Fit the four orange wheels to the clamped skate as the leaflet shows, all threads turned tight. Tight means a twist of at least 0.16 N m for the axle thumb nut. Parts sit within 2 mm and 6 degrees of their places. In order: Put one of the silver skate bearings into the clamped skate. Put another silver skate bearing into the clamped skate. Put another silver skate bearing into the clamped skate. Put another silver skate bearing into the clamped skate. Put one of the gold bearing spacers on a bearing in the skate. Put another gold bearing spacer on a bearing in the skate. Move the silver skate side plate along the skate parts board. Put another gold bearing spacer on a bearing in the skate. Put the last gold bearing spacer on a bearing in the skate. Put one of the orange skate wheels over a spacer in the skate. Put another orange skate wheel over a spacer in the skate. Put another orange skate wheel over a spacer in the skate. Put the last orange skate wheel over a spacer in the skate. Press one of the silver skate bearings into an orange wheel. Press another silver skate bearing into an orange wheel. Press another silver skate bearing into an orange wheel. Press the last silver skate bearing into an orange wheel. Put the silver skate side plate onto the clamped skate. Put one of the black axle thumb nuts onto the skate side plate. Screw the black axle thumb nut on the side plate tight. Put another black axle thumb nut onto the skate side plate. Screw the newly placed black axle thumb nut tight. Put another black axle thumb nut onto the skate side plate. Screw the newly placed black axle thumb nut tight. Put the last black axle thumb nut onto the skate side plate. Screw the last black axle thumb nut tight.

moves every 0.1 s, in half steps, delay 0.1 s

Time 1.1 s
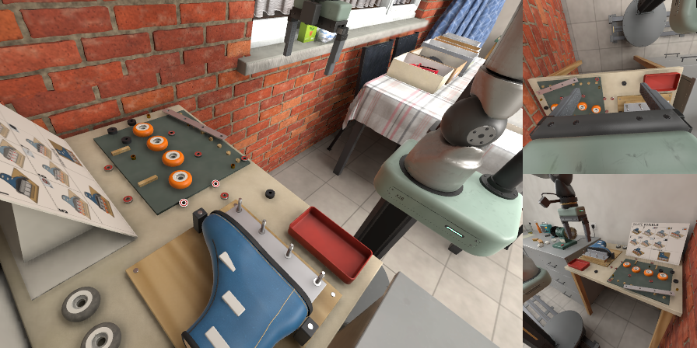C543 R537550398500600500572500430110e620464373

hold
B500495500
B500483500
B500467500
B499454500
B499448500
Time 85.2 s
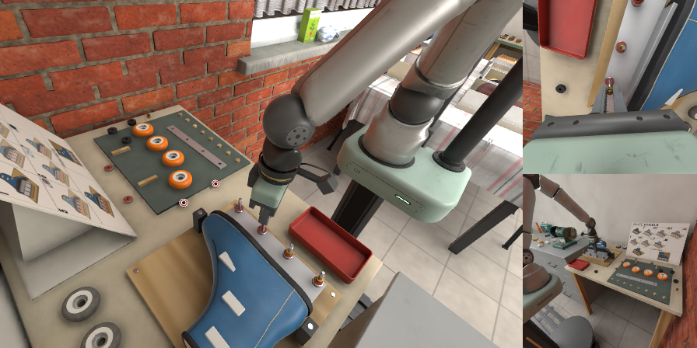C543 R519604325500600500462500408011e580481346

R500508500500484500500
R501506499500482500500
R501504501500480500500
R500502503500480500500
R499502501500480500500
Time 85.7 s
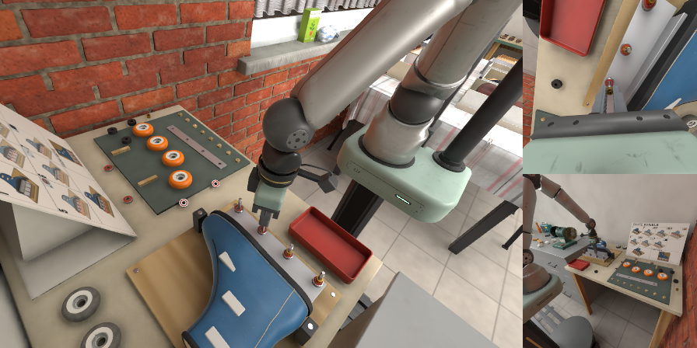C543 R519605325500600500476500403011e579482346

R497502500500480500500
R499502499501480501500
R499504499504482501500
R500506497506484500500
R500510497506486500500
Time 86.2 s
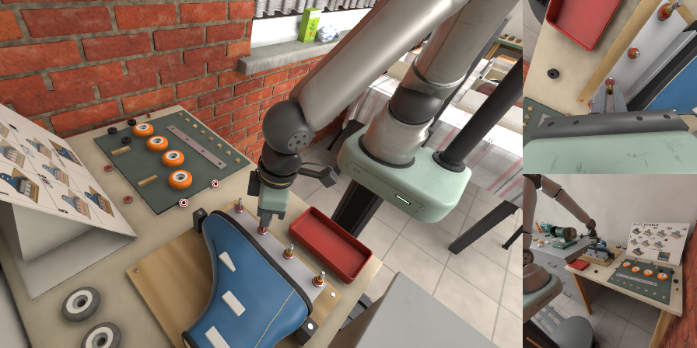C543 R519606325500600501494501400011e577482347

R500510497504488501500
R500510497503488500500
R499512499497490500500
R499512499493492499500
R499512499492492500500
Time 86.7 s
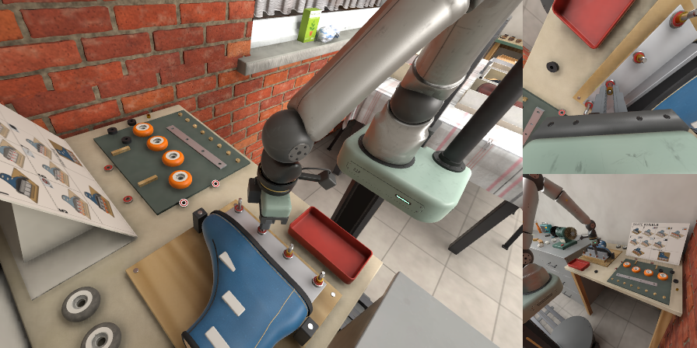C543 R519609325500600504506504400011e576483345

R500512500494494500500
R500512500497496500500
R500512500
R500512500
R500512500
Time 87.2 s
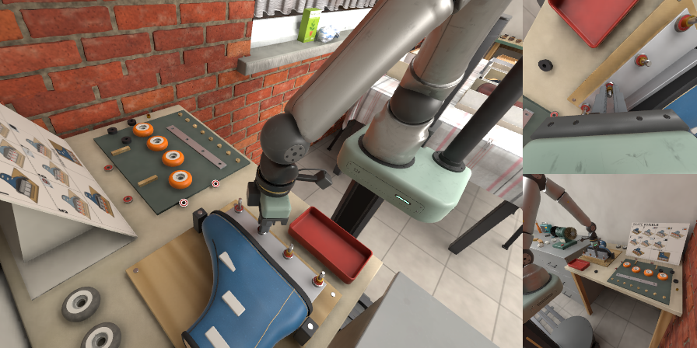C543 R519612325500600500511500401011e573484346

R500510500
hold
hold
R500502500500500500511
hold
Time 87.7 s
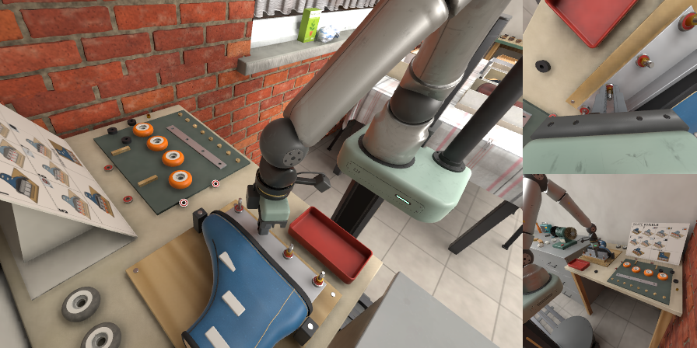C543 R519613325500600500511500401011e572485346

hold
hold
hold
hold
R500482500
R499462501
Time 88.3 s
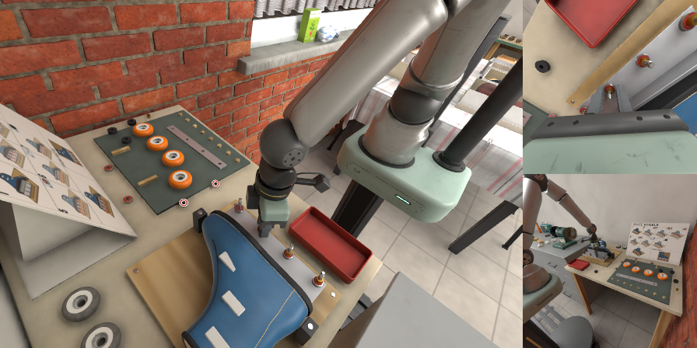C543 R519613325500600500511500401022e572485346

R493440507
R484430518499502501500
R463438542499506504500
R443456565500510506500
R432470576500512508500
